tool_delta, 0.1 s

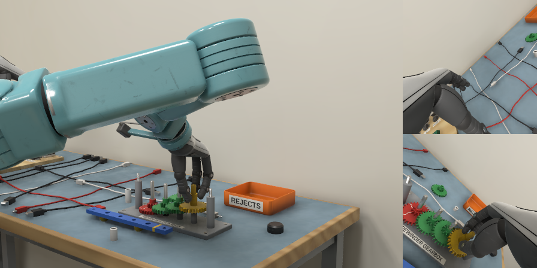R -19 303 1036, 4 100 6, 61 -7 79, 14, tips 15 32 124, 24 61 125, 6 61 126. L -449 170 1288, 0 100 0, -62 0 -78, 96, tips 15 12 123, 21 -106 124, 4 -106 125. Base. Camera 375, 0 17 98, 100 1 0

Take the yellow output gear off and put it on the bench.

R500500505500500500486t500505500i500495500m500494500 L500500500 B500500500
